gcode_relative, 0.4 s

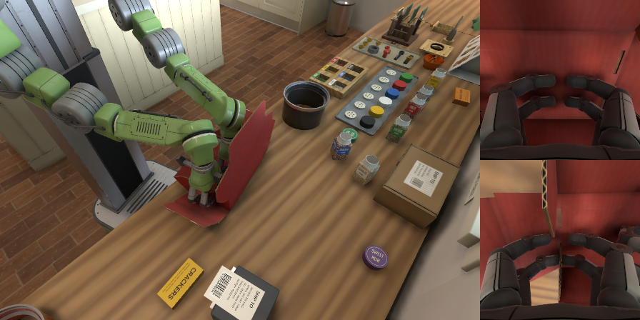R 528 -111 28, 1 -1 -100, 2 100 -1, 23, tips 18 -19 131, 18 19 131, -18 8 130, -18 -7 130. L 534 33 -5, 2 0 -100, 3 100 0, 14, tips 18 16 126, 18 -14 126, -18 -14 126, -18 15 126. Base. Camera 813 -455 727, -29 57 -77, 89 46 0

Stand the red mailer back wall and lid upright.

T1 G91 G1 X2.4 Y-0.3 Z-2.7 A0.0 B0.1 C0.0 S23.0
T2 G91 G1 X0.6 Y3.8 Z53.4 A-0.1 B0.3 C0.3 S20.7
